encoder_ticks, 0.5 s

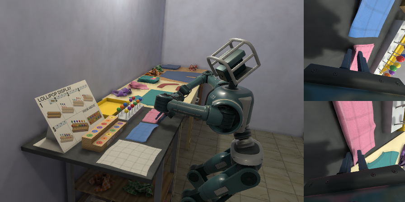R joints 107 65 -114 133 -125 68 -12, 447 -241 26, 58 0 -82, 82 -1 58, 18. L joints 97 9 -100 109 60 -86 14, 448 -40 26, 57 -1 -82, 82 1 57, 18. Torso joints 242. Base. Camera 96 1386 659, 26 -91 -33, -95 -30 7
3270,2789,747,3565,620,2819,1909,18,3151,2146,909,3285,2725,1070,2206,18,242,0,0,2048

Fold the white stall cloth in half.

3281,2815,755,3612,625,2845,1917,18,3159,2143,921,3323,2735,1042,2237,18,242,0,0,2048
